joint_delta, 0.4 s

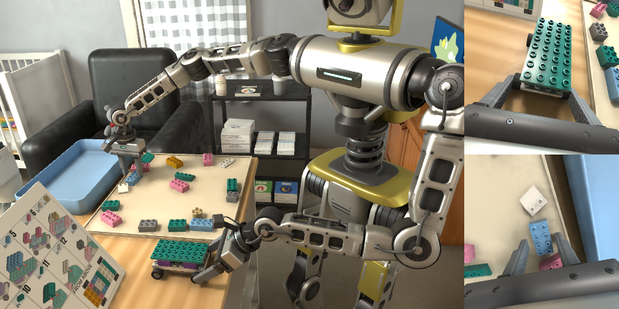R joints 64 71 -95 53 -78 62 -55, 384 -608 44, 0 0 -100, 55 -83 0, 46. L joints 22 9 -60 88 13 -43 13, 438 -107 22, 51 -57 -64, -75 -66 0, 89. Torso joints 481. Base. Camera 787 502 686, -53 -71 -47, -78 62 -6

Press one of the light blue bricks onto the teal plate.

R474470501454519486479500 L501499499496501501499481 B500500500
